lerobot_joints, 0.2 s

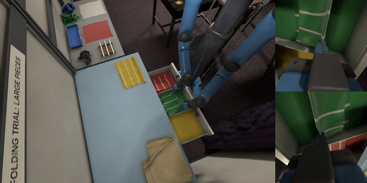R joints -44 5 69 -13 -70 -14, 385 9 741, 20 -11 -97, 86 -46 23, 3. L joints -2 4 68 18 -67 -125, 456 140 741, 10 -29 -95, -85 47 -23, 3. Torso joints 780. Base. Camera 923 110 1826, -28 -30 -91, -67 74 -4
{"right_j1.pos": -43.7, "right_j2.pos": 4.7, "right_j3.pos": 68.5, "right_j4.pos": -13.4, "right_j5.pos": -69.7, "right_j6.pos": -13.5, "right_grip.pos": 4, "left_j1.pos": -1.7, "left_j2.pos": 4.1, "left_j3.pos": 68.3, "left_j4.pos": 18.4, "left_j5.pos": -67.1, "left_j6.pos": -124.8, "left_grip.pos": 4, "t1.pos": 779.5, "forward.pos": 0.0, "left.pos": 0.0, "turn_left.pos": 0.0}

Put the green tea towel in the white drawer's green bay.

{"right_j1.pos": -44.6, "right_j2.pos": 5.2, "right_j3.pos": 65.9, "right_j4.pos": -12.9, "right_j5.pos": -67.8, "right_j6.pos": -12.3, "right_grip.pos": 0, "left_j1.pos": -1.3, "left_j2.pos": 3.9, "left_j3.pos": 66.4, "left_j4.pos": 18.2, "left_j5.pos": -65.8, "left_j6.pos": -125.6, "left_grip.pos": 0, "t1.pos": 779.6, "forward.pos": -0.1, "left.pos": 0.1, "turn_left.pos": 0.0}
